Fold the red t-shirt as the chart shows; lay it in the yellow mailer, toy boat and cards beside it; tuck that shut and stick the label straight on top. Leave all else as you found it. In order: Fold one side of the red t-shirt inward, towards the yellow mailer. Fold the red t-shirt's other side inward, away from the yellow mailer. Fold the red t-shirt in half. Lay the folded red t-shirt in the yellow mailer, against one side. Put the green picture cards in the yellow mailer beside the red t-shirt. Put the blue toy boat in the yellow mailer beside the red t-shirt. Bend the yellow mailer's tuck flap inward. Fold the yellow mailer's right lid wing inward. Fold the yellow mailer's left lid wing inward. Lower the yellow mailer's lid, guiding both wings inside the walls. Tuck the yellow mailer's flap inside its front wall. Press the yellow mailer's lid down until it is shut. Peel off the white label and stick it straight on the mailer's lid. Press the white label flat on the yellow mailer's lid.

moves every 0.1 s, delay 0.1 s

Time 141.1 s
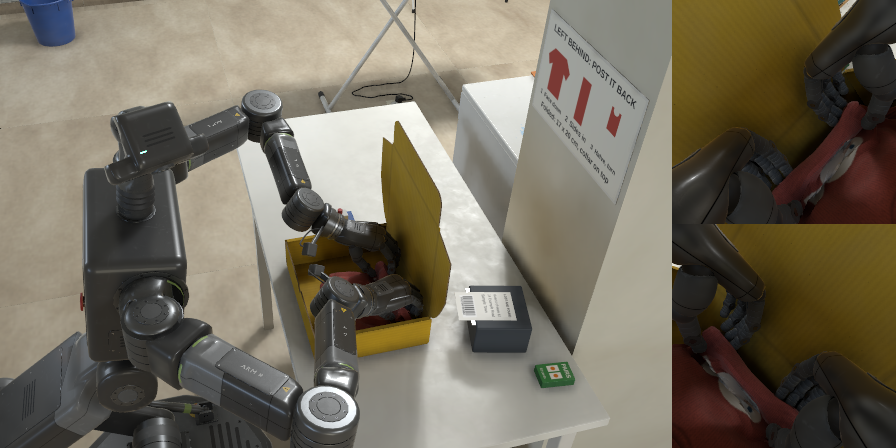C541 R532787512531592522575462554025t515527624i521568625m504567625r487567622l472568609e495740410 L524787540537593496408537510025t515473624i521433625m504433625r487434622l472432609e456740619

R497498500t500510498i500499499m500498499r500496500l500497500 L496499499499500500500t500498500i499500500m500499500r500501500l500501500
R496498499t501514497i500497499m500496499 L496498499t500494499i500502499m500500499r500504500l500504500
R497499499499499501500t501511497m500497499 Lt501489498i500504499m500502500
R497499500t501505499 L498498500t501489498i500505499m500503500
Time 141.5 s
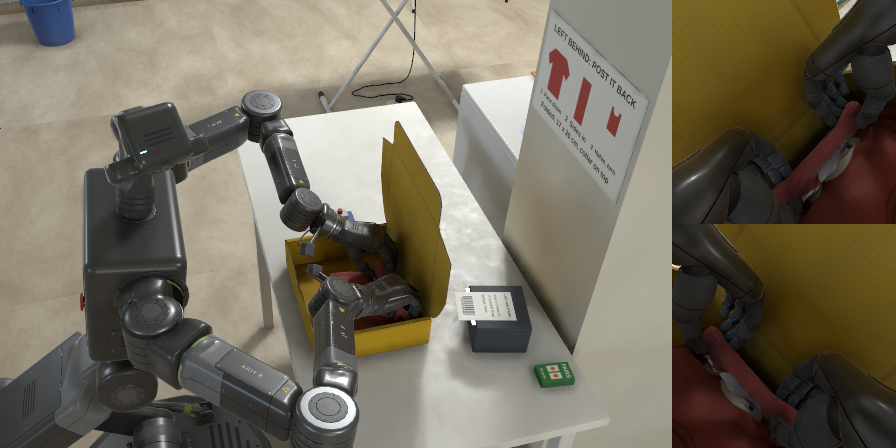C541 R531787512531593522575463554010t516539622i521565625m504564624r487563622l472566609e495740409 L523787540537593495408537510018t515468623i521435625m504434625r487437622l472435609e456740619

R498499500500500500500t500500501r500499500l500498500 Lm500502500
Rt499497501i500501500 Lt500498500m500501500r500502500l501502500
Rt499497501r500498500 L499499500t500501501m500501500r500503500l500503500
Rt500497501m500500501l501499500 Lt499503501
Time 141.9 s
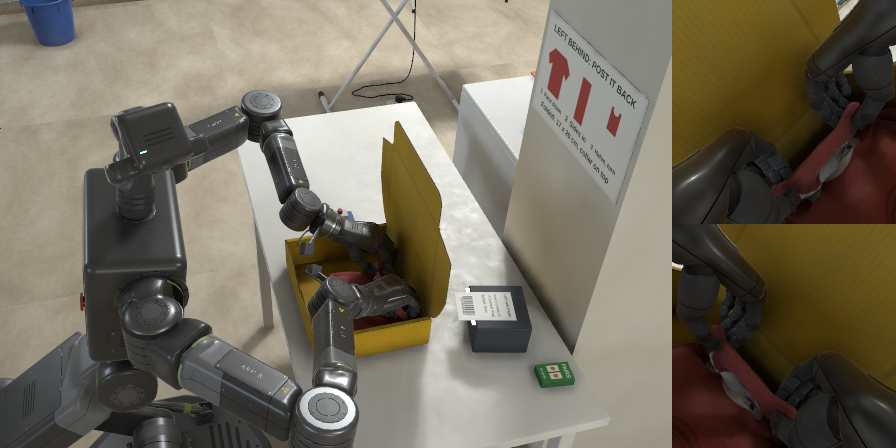C541 R530787512530593522575463554011t516538623i521565625m504563624r487562622l472564609e495740409 L523787540537593495408537510010t516462622i521438624m504436625r487439622l472437609e455740619

Rt500497501i500501501 Lt499503501i500500501r500502500l500502500
Ll500502500
Ri500501500l500499500 Lt500502500r500501500
R499498500m500499500r500499500 L499498500m500501500r500501500
R499493500t500499501e501492501 L498493500e501492499
R498487500499500501500e501488501 L497487500501500501500t500501501r500501500
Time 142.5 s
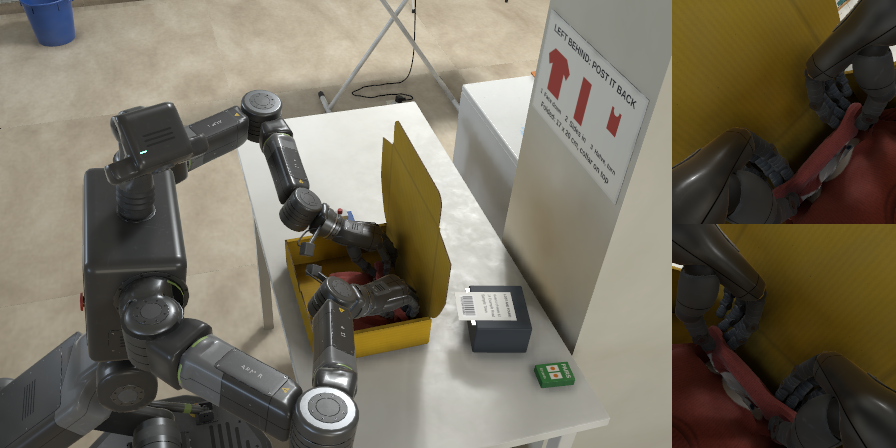C541 R530787512530593522575463554015t515535624i521567625m504563625r487561622l473562609e495739409 L523787540537593495408537510013t515466623i521438625m504437625r487442622l472440609e456739619

R498483500 L497484500
R497483500499500502500l500499500 L497484500500500502500
R497483499499500502500 L497484500500500502500r500501500l500501500
R497482498498500502500t500494500i500499501m500503500r500506500l500506500 L496483501501500502500t500506500i500496500m500497500r500492500l500492500
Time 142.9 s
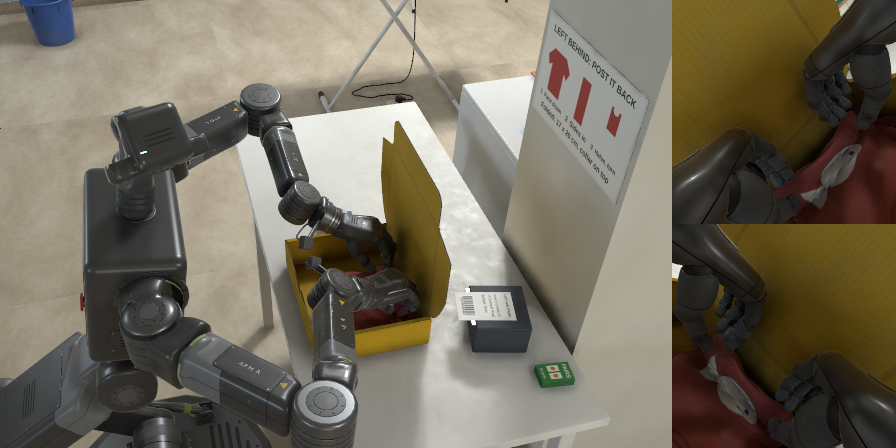C541 R530781512528594521576465554016t515534625i521567625m504563625r487560622l473562609e495734409 L522781540535594496407535510014t515467624i521438625m504438625r487442622l472440609e456734619

R494480496497499504500 L492480501501500505500r500492500l500492500
R491477495495499506500 L488477501501500508500t500505500r500492500l500492500
R488475493495499507500i500499500e496477499 L486475500501501508500
R486475493495499506500e495476497 L485476500501501508500
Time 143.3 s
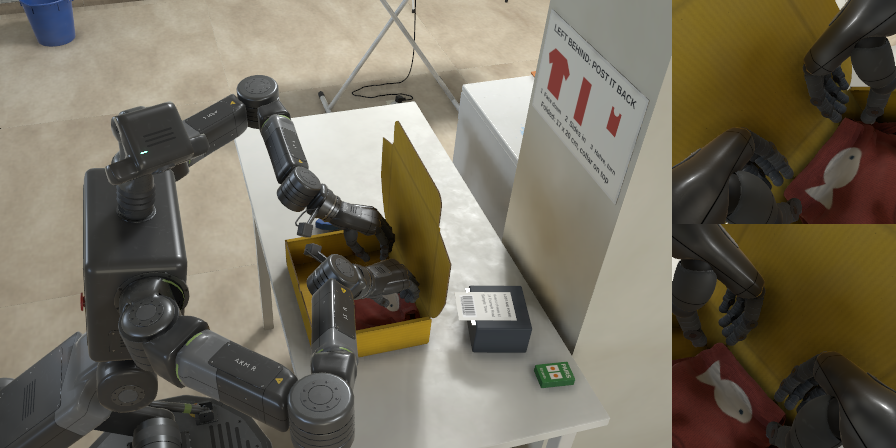C541 R528775510524596517577471556022t515529625i521566626m504565625r487566622l472568609e494729408 L520775540529596497405529511022t515472624i521434625m504435625r487435622l472433609e455729619

R486476493495499506500 L484476501501501508500
R487478493495499506500 L485477501500501507500e494480500
R492484496 L490484501500500505500
L495493500500500502500
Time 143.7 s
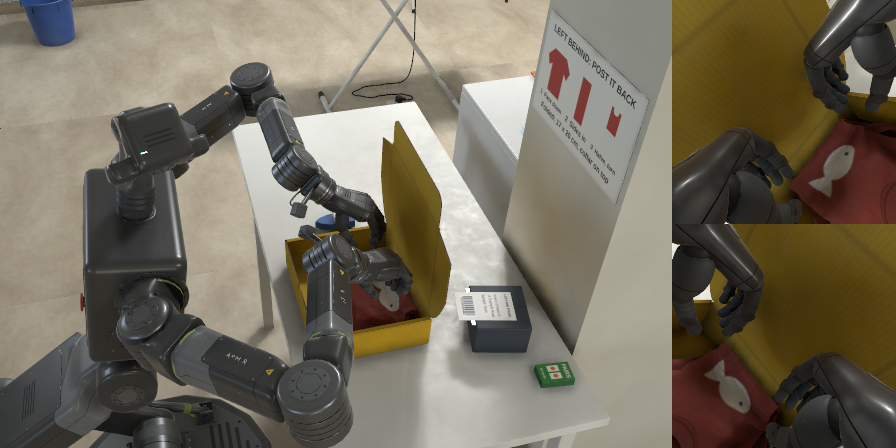C541 R522765507514598511579482559023t515528625i521566626m504566625r487566622l472568609e492720407 L513765540518598498403518512023t515472624i521434625m504435625r487434622l472432609e452720619

hold
hold
R499499500
hold
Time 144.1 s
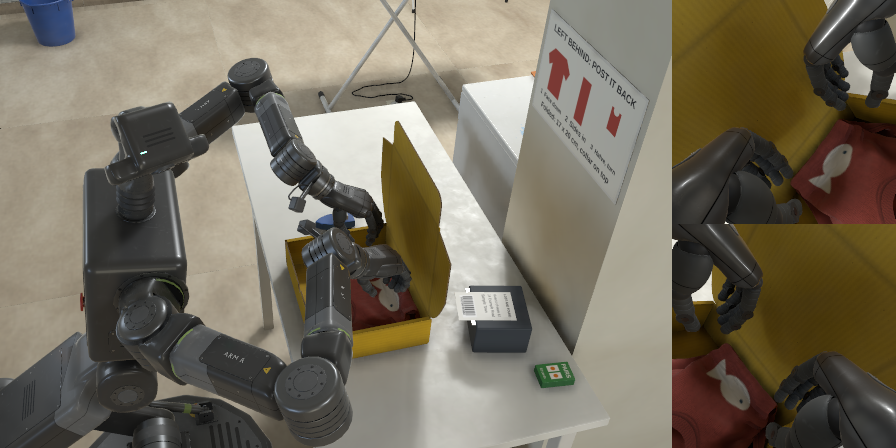C541 R522764506514599510579483559023t515528625i521566626m504566625r487566622l472568609e492720407 L512764540517598498402517512023t515472624i521434625m504435625r487434622l472432609e453719619

hold
R498499500
hold
hold
hold
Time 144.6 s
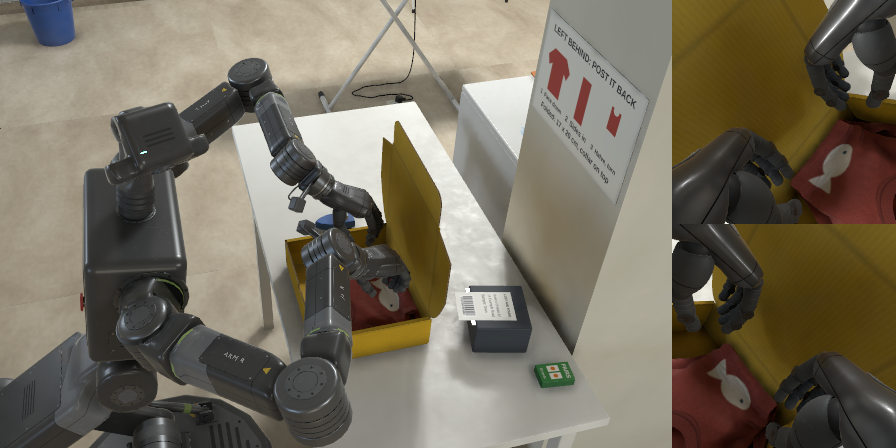C541 R521764506514599510579483559023t515528625i521566626m504566625r487566622l472568609e492720407 L512764540517598498402517512023t515472624i521434625m504435625r487434622l472432609e453719619

R496498504498495501500t500495500i500505500m500505500r500505500l500505500 L498498506500498501500t500505500i500495500m500494500r500495500l501495500
R494498508497491502500t500489500i500510500m500510500r500511500l500511500 L497497512500497501500t500511500i500489500m500488500r500489500l501489500
R493497511496488503500t500484500i500515500m500515500r500515500l501513500 L496496516500496502500t500516500i500484500m500484500r500488500l501487500
R493498510496487503500t500482500i500517500m500517500r500517500l500517500 L495496516500496502500t500515500i500485500m500485500r500487500l500485500
R492497510496487503500t500482500i500518500m500518500r500516500l501513499 L495496516500496502500r500490500
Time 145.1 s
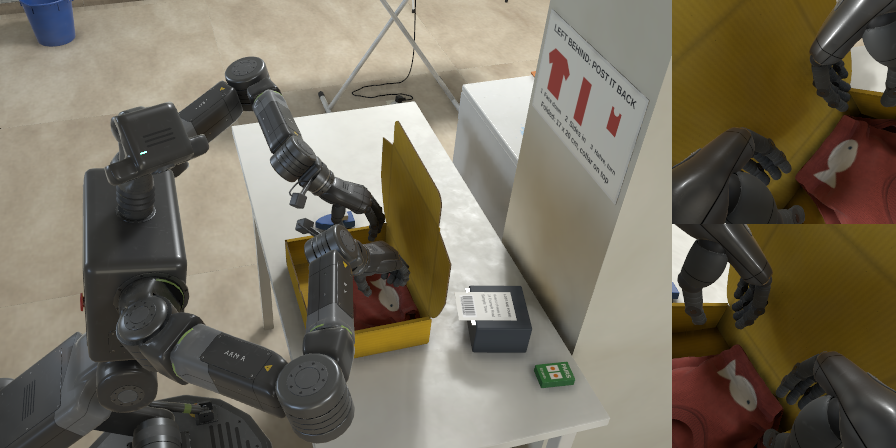C541 R519764509510599507571488569047t515516625i521578626m504578625r487578622l473580609e493719410 L511764545515599498402515508048t515484625i521421626m504421625r487423622l473420609e450719622

R492498510496487503500t500482500i500518500m500518500r500518500l500513497 L495496516500496502500t500505500
R492498510496487503500t500482499i500518499m500518500r500515500l500511495 L495497516500496502500
R493498510496487503500t500486498i500513498m500515500r500514500 L495497516500496502500
R493498510496487503500i500507498r500510500 L495497515501496502500
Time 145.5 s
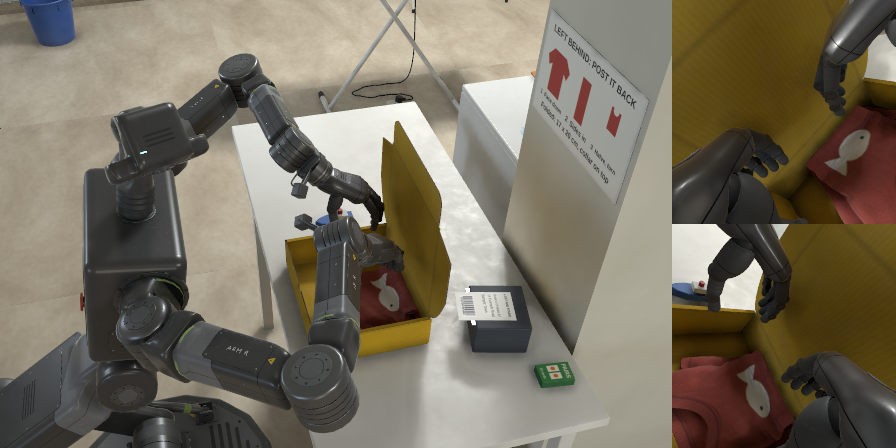C541 R517764513505600503558495581093t515493624i521602625m504600626r487599622l473595607e495718413 L510763551513599499401513503062t515492625i521415625m504415625r487415622l472412609e445719625

R493498510496488502500l499506497 L495496515501496502500
R493499510496488503500l499506497 L495497515500496502500e490497506
R493500509496488503500l499506497e506498514 L496497515500496502500
R493500509496487503500l499506497e506498515 L496498514500496502500
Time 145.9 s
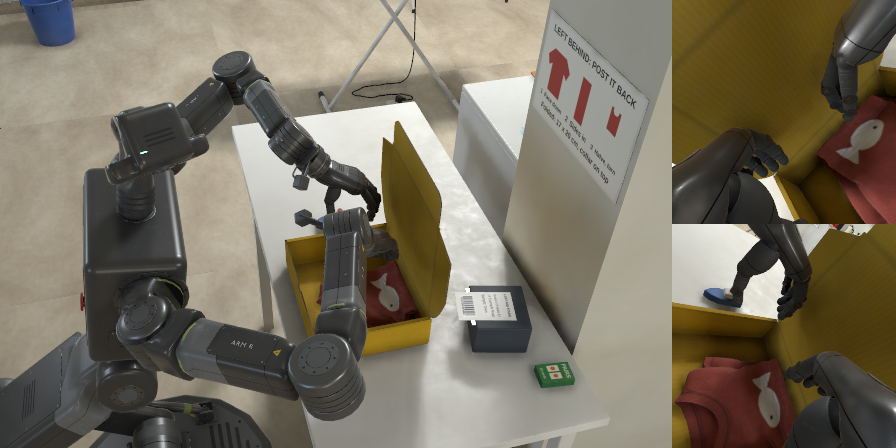C541 R514763517501600498544502590096t515488623i521601626m504607626r487607622l473600605e497718418 L508762557510600500401510497062t515492625i521415625m504415625r487415622l472412609e442718628

R493500509496487502500e506499515 L496498515500496502500
R492502510496487502500e507501517 L496500515500496502500
R492503510495487502500e507500518 L496500517500496502500
R492505511495488501500 L496501518500496502500
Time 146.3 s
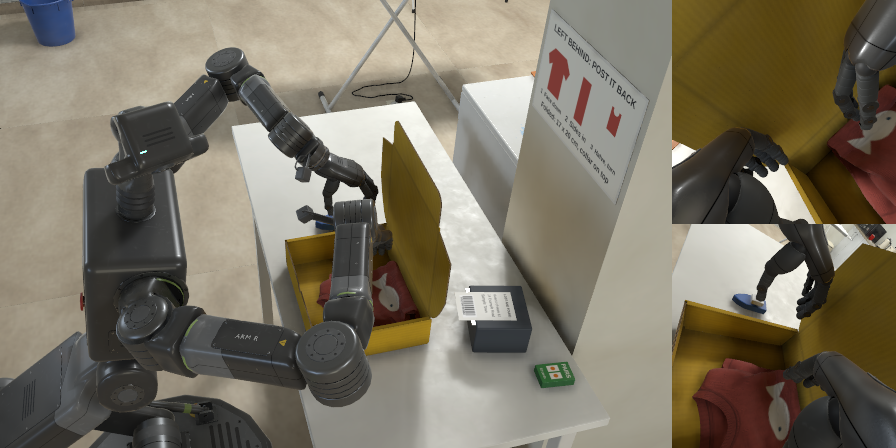C541 R511764521498600492527509596096t515488623i521601626m504607626r487607622l472605602e500717424 L507762563507600500401507492062t515492625i521415625m504415625r487415622l472412609e438719630

R491507513495488500500 L496502520500495501500
R490509514495487500500 L496502520500495501500
R490510514495487500500 L495503520500496502500
R490511514495487500500 L495504521500496502500
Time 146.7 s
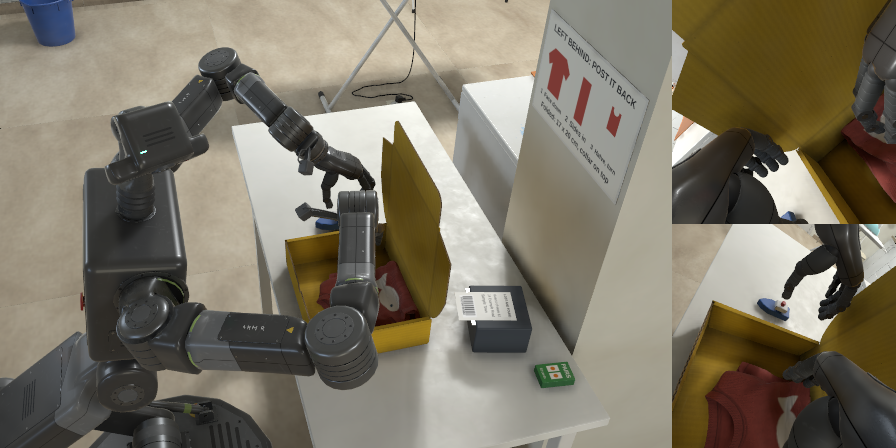C541 R508767525500599484509516598096t515488623i521601626m504607626r487607622l472605602e503718433 L506763571505600501401505486062t515492625i521415625m504415625r487415622l472412609e433720633

R490511514495488500500 L496504520500496502500
R490511513495488500500 L497504519500496501500
R491511512495487500500 L497504517500496501500
R492511510495487500500 L497504515500496502500
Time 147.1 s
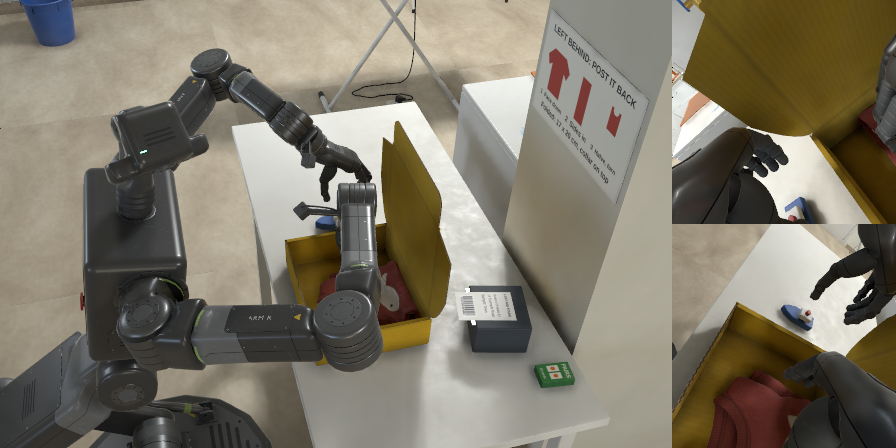C541 R505772531503597477493523597096t515488623i521601626m504607626r487607622l472605602e505720442 L504765579503600500402503480062t515492625i521415625m504415625r487415622l472412609e428723636

R494511509496488500500 L497503512500496502500
R494511507497490500500 L498503510500496501500
R495511505497493500500e501502513 L498503508500497501500
R497511503 L498503506
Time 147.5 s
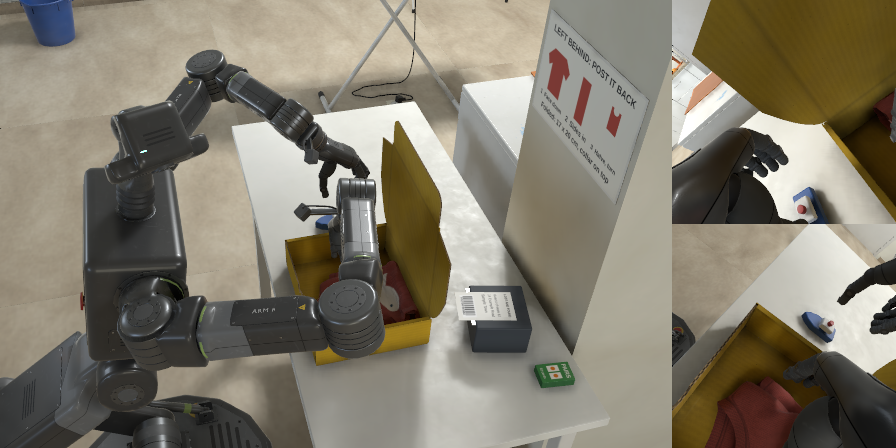C541 R502777535506596472477528593096t515488623i521601626m504607626r487607622l472605602e506722449 L503767584501600500403501475062t515492625i521415625m504415625r487415622l472412609e425724637

R498512502499499499500 L498503506
R498513500 L498505506
R498513500 L498505505
R500513499 L498504505
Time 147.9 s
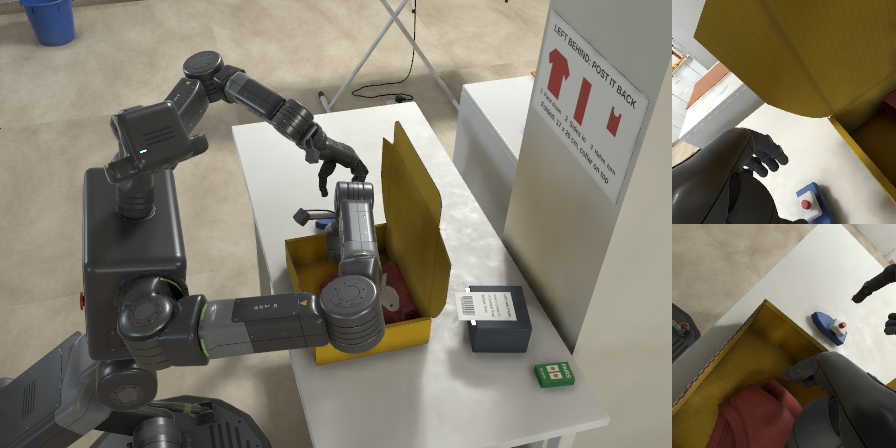C541 R502781536508595471476530592096t515488623i521601626m504607626r487607622l472605602e506723450 L503769587500600500403500474062t515492625i521415625m504415625r487415622l472412609e424725638

R500513499 L498504505
R500513499499500500500 L498504505
R499513500 L498504505
R499508500 L499502503
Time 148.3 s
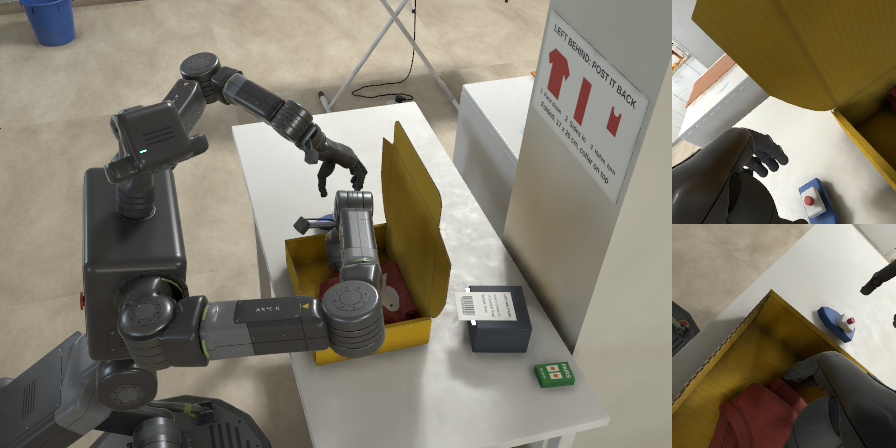C541 R502788536508595470476531592096t515488623i521601626m504607626r487607622l472605602e507727451 L502771590500600500403500475062t515492625i521415625m504415625r487415622l472412609e421727639

hold
hold
hold
hold
hold
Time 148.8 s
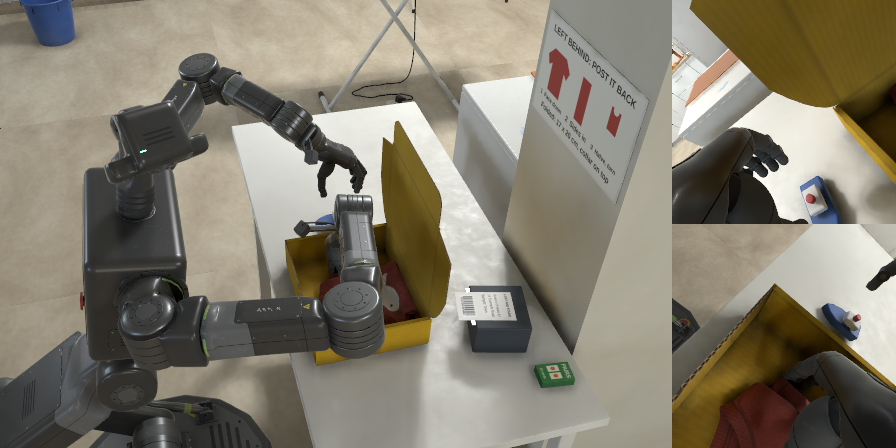C541 R502789536508595470476531592096t515488623i521601626m504607626r487607622l472605602e507728451 L502772590500600500403500475062t515492625i521415625m504415625r487415622l472412609e421727639

R500499498 L500499498
hold
hold
R500499499
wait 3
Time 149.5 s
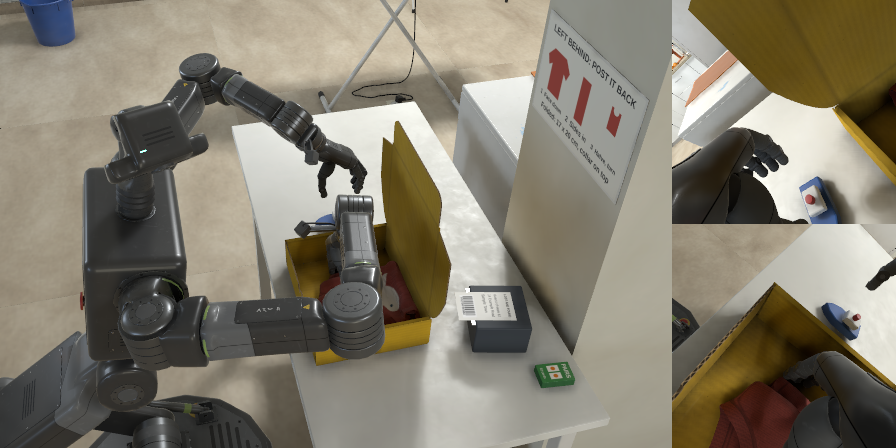C541 R502789536508595470476531592096t515488623i521602625m504607626r487607622l472605602e507728451 L503772590500600500403500475062t515492625i521415625m504415625r487415622l472412609e421727639

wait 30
R500500496
R500500493
R501500491
R502500490500501500500m500499500
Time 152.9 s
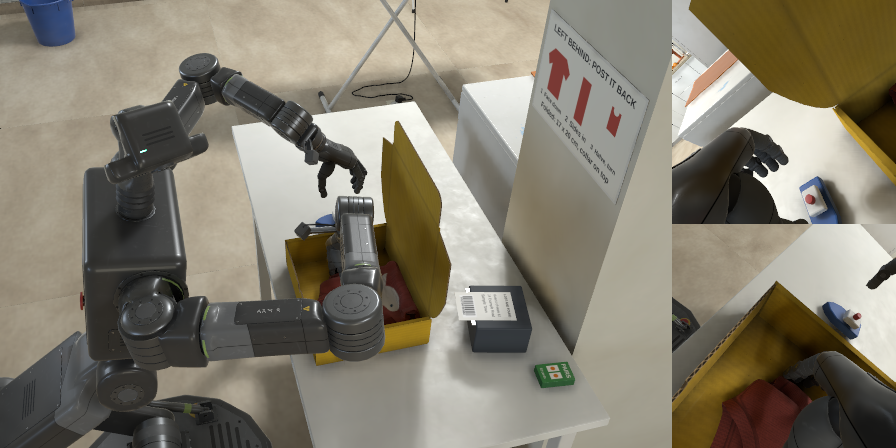C541 R502790534508595470476531592096t515488623i521602625m504607625r487607622l472605602e507728450 L503772590500600500403500475062t515492625i521415625m504415625r487415622l472412609e421727639

R502500491
R502500491m500498500
R502500491500501500500e499496493
R502500491e499496493
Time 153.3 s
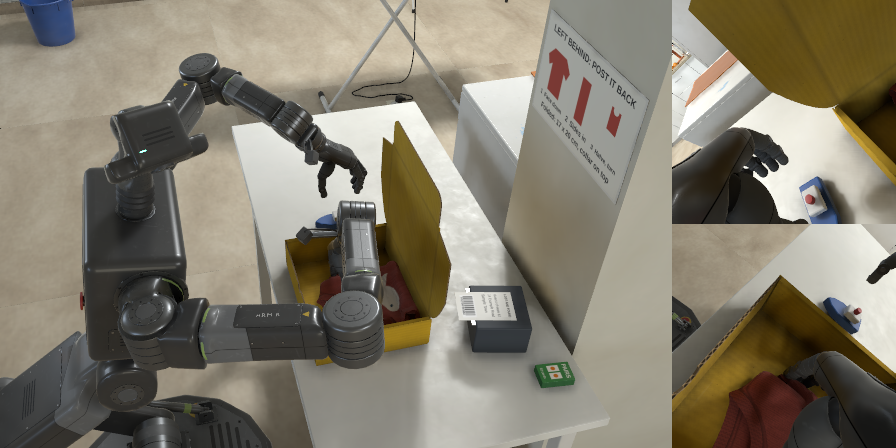C541 R504790531507595470477530592096t515488623i521602625m504607625r487607622l472605602e506728446 L503772590500600500403500475062t515492625i521415625m504415625r487415622l472412609e421727639

R503499491e499497493
R503499490e500501493
R502499491500501499500m500498501 Le501497499
R502499491m500499500
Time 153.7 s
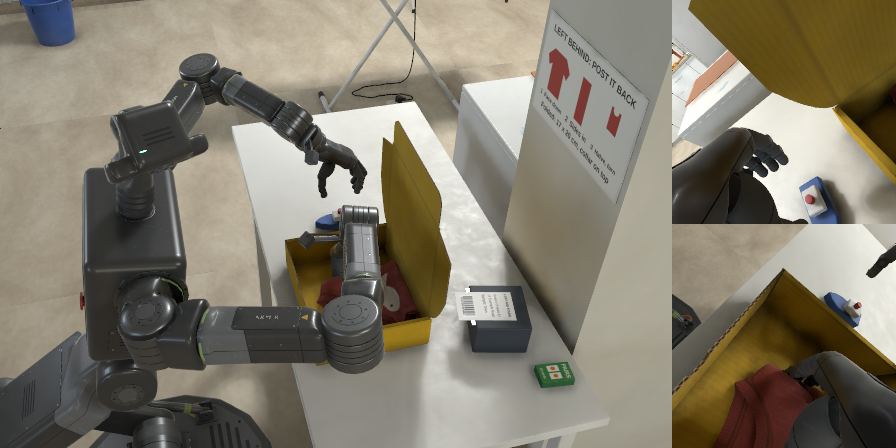C541 R505790528507595471478530593096t515488623i521603625m504607625r487607622l472605602e506727443 L503772590500600500403500474062t515492625i521415625m504415625r487415622l472412609e421727639

R502499491499501500500
R502500491
R502499491500501500500m500501500
R502499491
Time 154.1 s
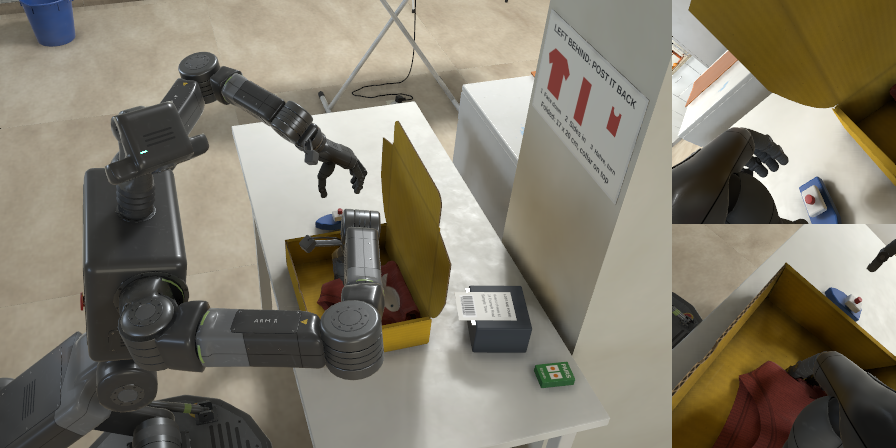C541 R506790524507595470479531593096t515488623i521603625m504606625r487607622l472605602e506727440 L503772590500600500403500475062t515492625i521415625m504415625r487415622l472412609e421726639

hold
hold
hold
hold
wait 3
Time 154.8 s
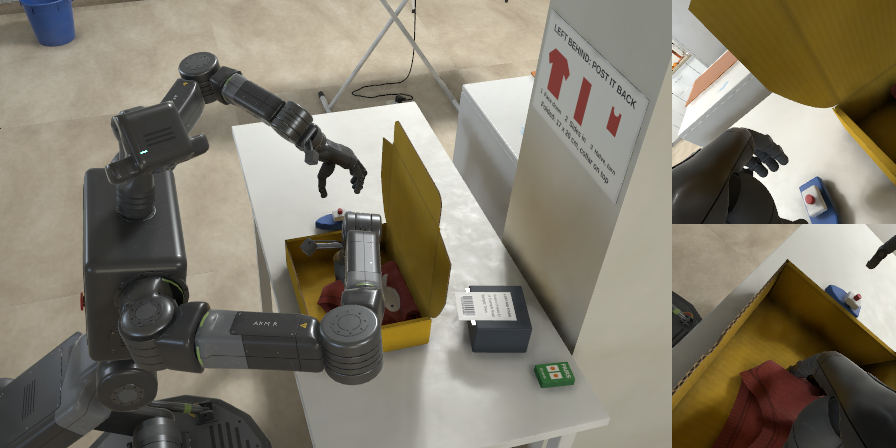C541 R506790523507595471479530593096t515488623i521603625m504606626r487607622l472605602e506727439 L503772590500600500403500475062t515492625i521415625m504415625r487415622l472412609e421726639

hold
Rm500500501
hold
hold
hold
hold
hold
Rm500501499
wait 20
R498499503m501500501
R497497508
R496495510
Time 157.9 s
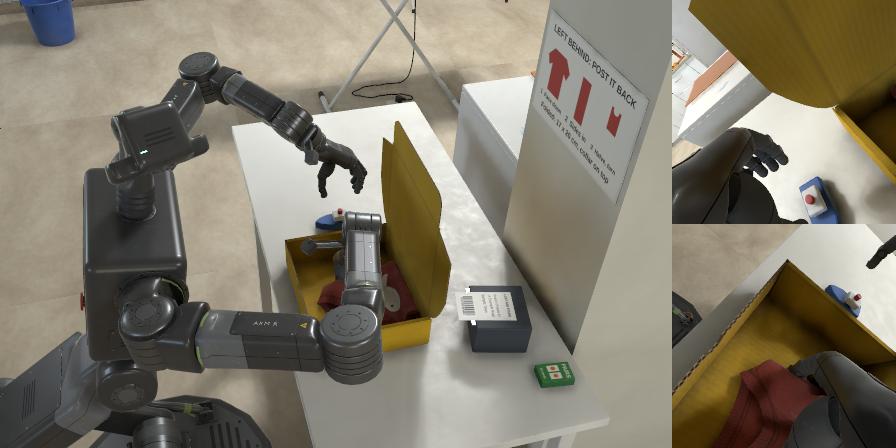C541 R506790524507595470479530593096t515488623i521604625m504606626r487607622l472605602e506727440 L503772590500600500403500475062t515492625i521415625m504415625r487415622l472412609e421726639

R497491509500501500500
R498484506501502500500m499500499
R499478503503503501500
R499475499503503501500
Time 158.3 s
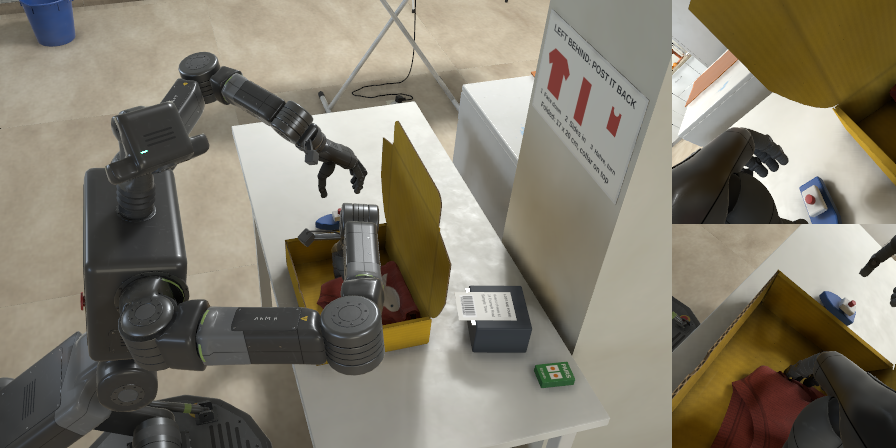C541 R505787528506595470480530593096t515488623i521604625m505606626r487607622l472605602e506726442 L503772590500600500403500475062t515492625i521415625m504415625r487415622l472412609e421726639

R500474496503504500500
R501478494504507500500
R502483491505511500500e495490481
R502487488506515499500
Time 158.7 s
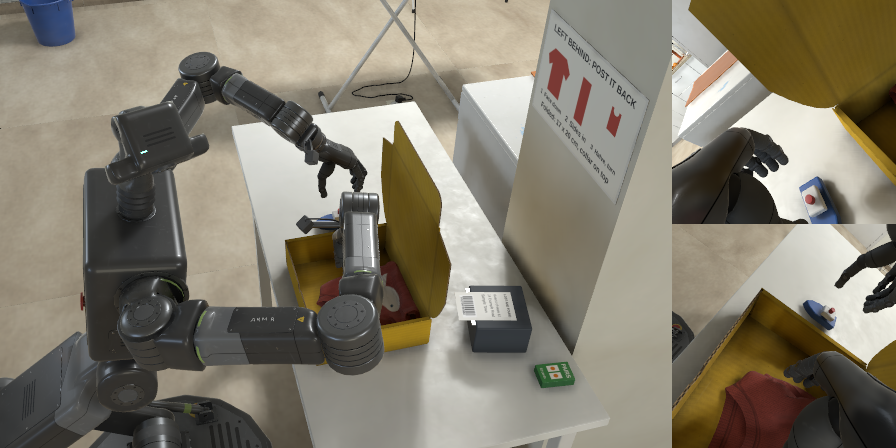C541 R505777527504597475488525596096t515488623i521604625m504606625r487607622l472605602e504722437 L503772590500600500403500475062t515492625i521415625m504415625r487415622l472412609e421726639

R503487485506517499500
R503486482507518499500
R504486480507517499500
R504485478507517498500
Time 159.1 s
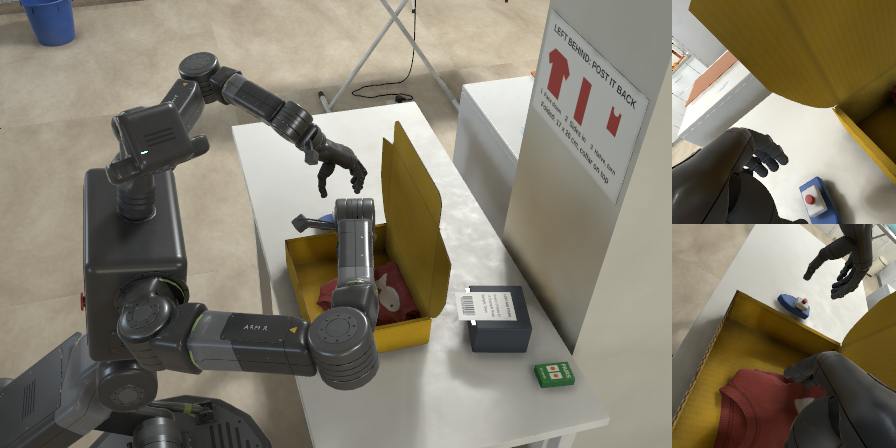C541 R506772522500598482508518598096t515488623i521604625m504606625r487607622l472605602e502720429 L503772590500600500403500475062t515492625i521415625m504415625r487415622l472412609e421726639

R504484478506517498500
R504484477506517499500
R504485477506517499500
R504486478507517499500e483495472
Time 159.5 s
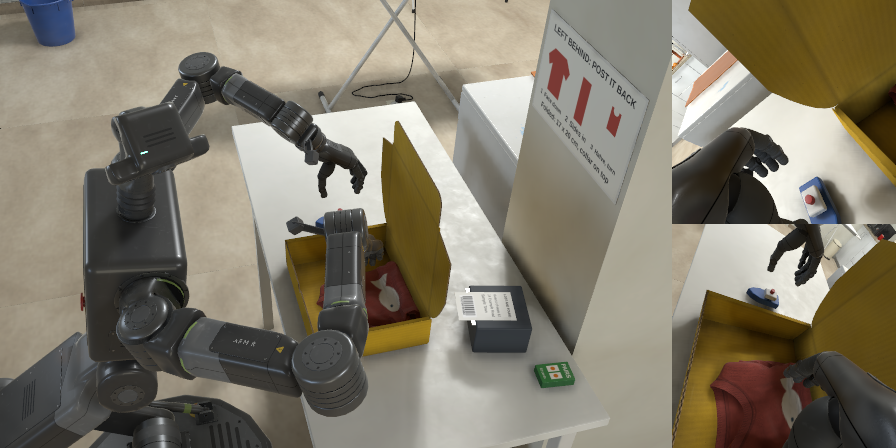C541 R508766513499600493534507594096t515488623i521604625m504606625r487607622l472605602e495718414 L503772590500600500403500475062t515492625i521415625m504415625r487415622l472412609e421726639

R504486480506516499500e484495475
R502490487504511499500e490498486
hold
hold
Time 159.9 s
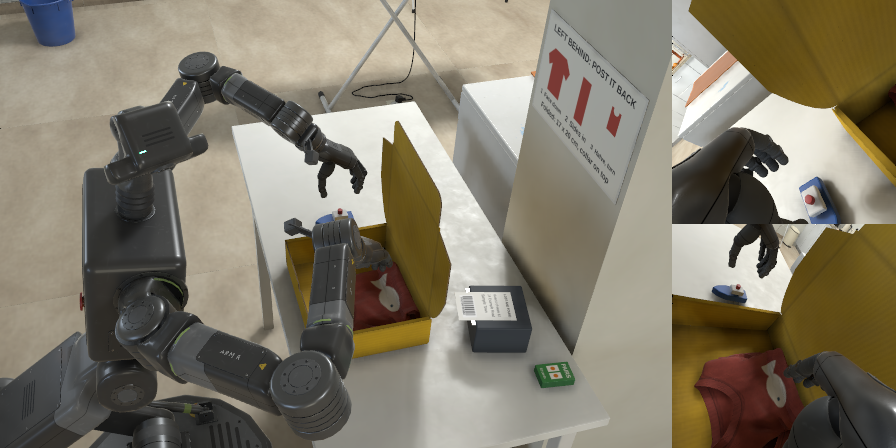C541 R510762507500600500551500586096t515488623i521604625m504606625r487607622l472605602e491717407 L502772590500600500403500475062t515492625i521415625m504415625r487415622l472412609e421726639

hold
hold
L499498499
hold
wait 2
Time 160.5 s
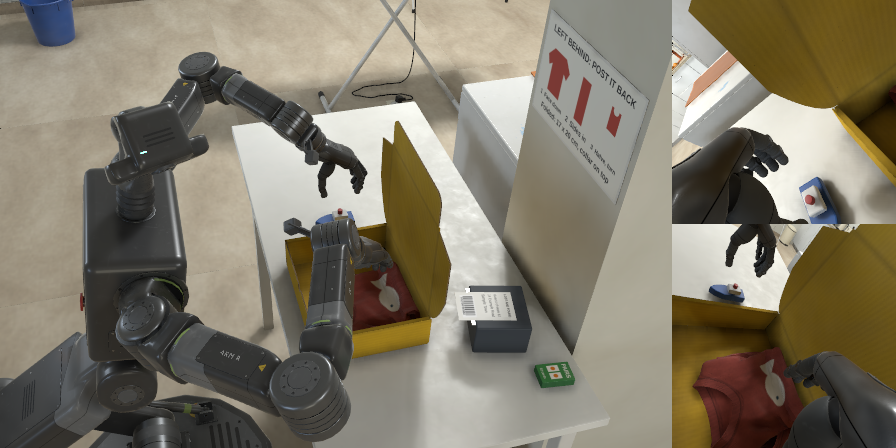C541 R510762507500600500551500586096t515488623i521604625m504606625r487607622l472605602e491717407 L503772590500600500403500475062t515492625i521415625m504415625r487415622l472412609e421726639

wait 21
Lt500505500i500494499m500498500r500499500
Lt500518498i501479495m500486498r500492499l500498499
Lt498532493i500466489m500474494r500482497l499489496
Lt500536485i500467487m500465488r500464488l498477488
Lt501528484i500475486m500469486r500464484l498471480
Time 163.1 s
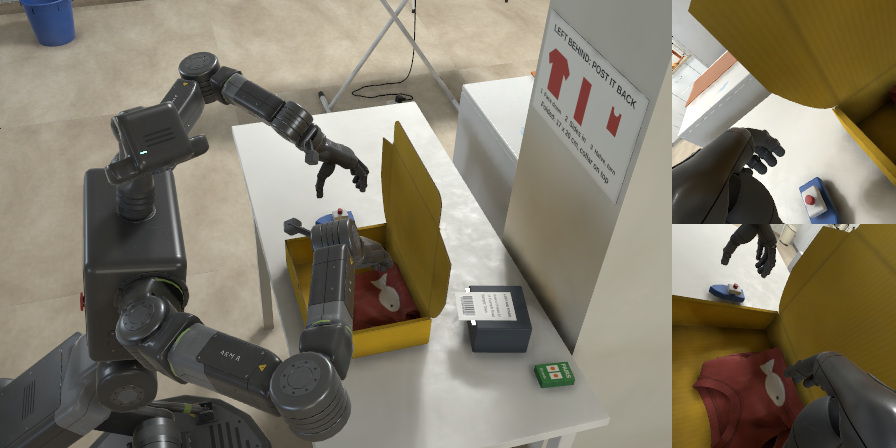C541 R510762507500600500551500586096t515488623i521604625m504606625r487607622l472605602e491717407 L503772590500600500403500475096t514515622i521389619m504396622r487402620l472405607e421726639

Lt501515487l498475479
Lm500490494r500489492
Li500498498r500495497
Ll499496495
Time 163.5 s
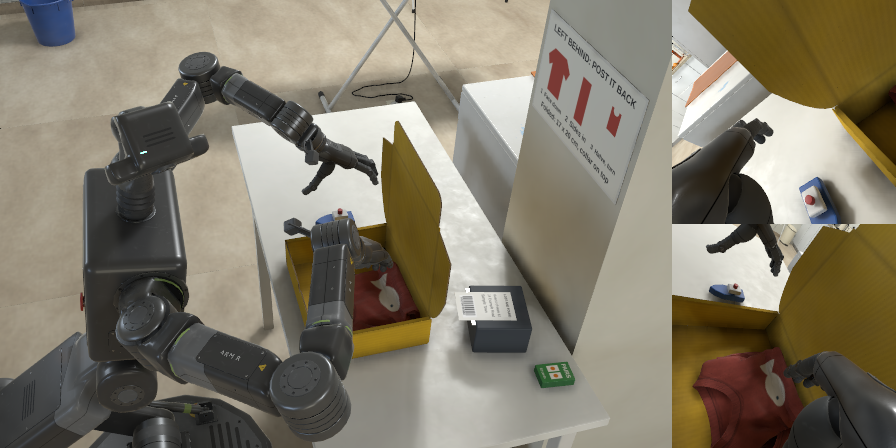C541 R510762507500600500551500586096t515488623i521604625m504606625r487607622l472605602e491717407 L503772590500600500403500475096t515536606i521371607m504371609r487371605l470378587e421726639

hold
hold
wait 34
R504498483500506500500t500508501i500497500m500496500r500496500l500498501 L492496493500507500500
R509497467500512500500i500495500m500494500r500494500l500496502 L485493486500513500500
